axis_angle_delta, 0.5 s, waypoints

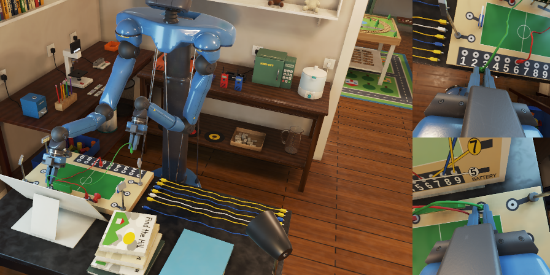R 742 -310 66, 53 1 -85, 1 -100 0, 12. L 446 -28 145, 53 0 -85, 0 -100 0, 12. Base. Camera 1933 716 1306, -81 -20 -55, -29 95 8

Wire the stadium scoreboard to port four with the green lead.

right position: -0.1 0.0 -2.0; gripper: 0.0
left position: 0.0 0.0 0.0; gripper: 0.0
base: 0.0 0.0 0.0
